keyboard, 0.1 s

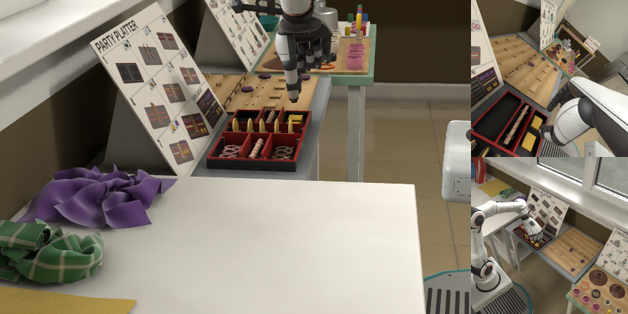R 113 451 1597, 3 100 0, 20 -1 98, 21, tips 21 37 177, 21 97 178, 10 62 101, -14 56 88, -31 57 79. Base. Camera 1266, -1 35 94, 100 4 0

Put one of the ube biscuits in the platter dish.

> x2 middle -1 0 1 ring 0 1 1
